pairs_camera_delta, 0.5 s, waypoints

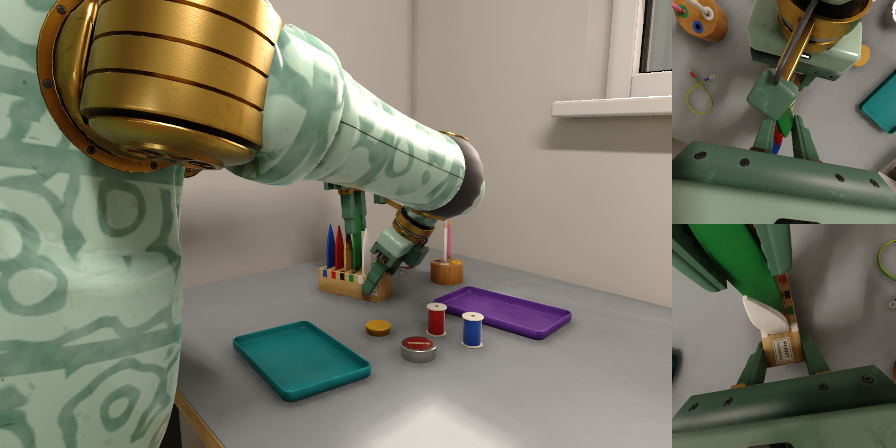R 74 107 922, -42 78 47, 57 -17 80, 44. L 36 3 927, 9 99 15, -57 17 -81, 23. Camera 1097, -2 -98 -19

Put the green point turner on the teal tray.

R: position x=+0 y=+1 z=+0 rotation rx=+0.0 ry=+0.0 rz=+0.0 grip=-14 | L: position x=-5 y=-82 z=-27 rotation rx=-1.1 ry=+2.6 rz=-0.6 grip=-11
